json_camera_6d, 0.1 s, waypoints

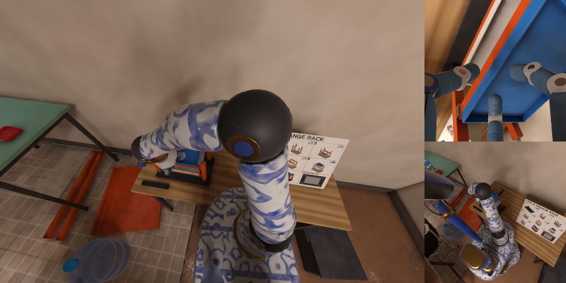R -174 88 645, 7 28 96, 18 -95 26, 39, tips 0 -28 147, 23 14 147, -24 14 147. Base. Camera 1554, 0 -59 -81
{"arm": {"position": [-0.174, 0.088, 0.645], "rotation": [-0.981, -0.157, 0.112, 0.182, -0.948, 0.261], "gripper": 0.039, "thumb": [0.000, -0.028, 0.147], "index": [0.023, 0.014, 0.147], "middle": [-0.024, 0.014, 0.147]}, "base": [0.000, 0.000, 0.000]}

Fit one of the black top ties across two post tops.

{"arm": {"position": [-0.200, 0.098, 0.624], "rotation": [-0.981, -0.156, 0.114, 0.181, -0.948, 0.261], "gripper": 0.051, "thumb": [0.000, -0.033, 0.147], "index": [0.029, 0.017, 0.147], "middle": [-0.029, 0.017, 0.147]}, "base": [0.001, -0.001, 0.000]}
